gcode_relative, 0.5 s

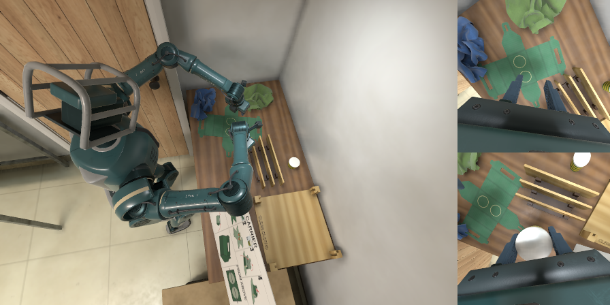R 510 -121 233, 25 7 -97, 28 -96 0, 58. L 591 69 211, 24 13 -96, 43 -90 -2, 44. Base. Camera 191 -479 1179, 23 34 -91, 88 -48 4

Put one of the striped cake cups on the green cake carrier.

T1 G91 G1 X0.0 Y0.0 Z0.0 A0.0 B0.0 C0.0 S54.8
M100 (base) -13.4 -24.8 11.6
